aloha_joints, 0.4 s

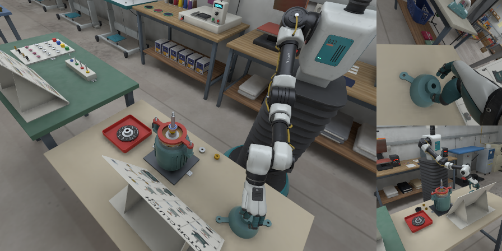R joints 45 -14 47 2 -57 -21, 660 -50 88, 0 0 -100, 90 44 0, 50, tips 15 15 125, 24 79 125, 6 80 125, -10 40 66, -21 39 59. Torso joints 374. Base. Camera 1012 -171 770, -64 -28 -71, -48 87 8
[0.793, -0.239, 0.823, 0.040, -0.988, -0.358, 0.52, 0.015, 0.015, 0.125, 0.024, 0.079, 0.125, 0.006, 0.080, 0.125, -0.010, 0.040, 0.066, -0.021, 0.039, 0.059, 0.374, 0.000, 0.000, 0.000]

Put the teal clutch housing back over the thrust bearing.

[0.816, -0.227, 0.684, 0.060, -0.873, -0.372, 0.52, 0.015, 0.014, 0.125, 0.024, 0.080, 0.125, 0.006, 0.080, 0.125, -0.010, 0.040, 0.067, -0.021, 0.039, 0.059, 0.374, 0.000, 0.000, 0.000]
